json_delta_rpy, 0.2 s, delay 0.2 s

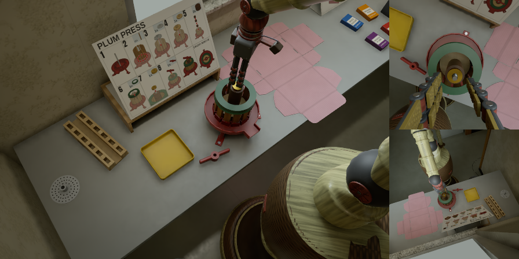R 370 -322 1067, 0 1 -100, -26 -97 -1, 45. Base. Camera 399 301 1831, 8 -46 -88, -98 -21 2

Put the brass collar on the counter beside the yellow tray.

{"arm": {"position": {"x": -0.4, "y": -1.3, "z": -15.9}, "rotation": {"roll": -0.3, "pitch": -0.3, "yaw": 0.0}}}
